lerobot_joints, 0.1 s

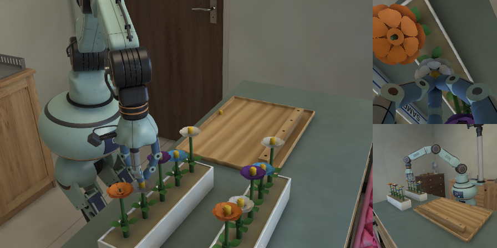R joints 41 38 66 5 69 -159, 457 -399 190, 0 0 -100, -44 90 0, 2, tips 0 -7 147, 8 5 147, -9 5 147. Torso joints 274. Base. Camera 918 -985 699, -44 77 -46, 87 48 -3
{"j1.pos": 41.0, "j2.pos": 38.4, "j3.pos": 66.4, "j4.pos": 5.5, "j5.pos": 69.0, "j6.pos": -159.0, "grip.pos": 1, "thumb_x.pos": 0.0, "thumb_y.pos": -7.4, "thumb_z.pos": 147.3, "index_x.pos": 7.9, "index_y.pos": 4.6, "index_z.pos": 147.3, "middle_x.pos": -8.6, "middle_y.pos": 5.0, "middle_z.pos": 147.2, "t1.pos": 273.6, "forward.pos": 0.0, "left.pos": 0.0, "turn_left.pos": 0.0}

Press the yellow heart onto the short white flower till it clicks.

{"j1.pos": 41.0, "j2.pos": 38.8, "j3.pos": 66.9, "j4.pos": 5.5, "j5.pos": 68.3, "j6.pos": -159.0, "grip.pos": 0, "thumb_x.pos": 0.0, "thumb_y.pos": -5.4, "thumb_z.pos": 146.3, "index_x.pos": 5.9, "index_y.pos": 3.6, "index_z.pos": 146.2, "middle_x.pos": -6.6, "middle_y.pos": 4.0, "middle_z.pos": 146.2, "t1.pos": 273.6, "forward.pos": -0.1, "left.pos": 0.1, "turn_left.pos": 0.0}
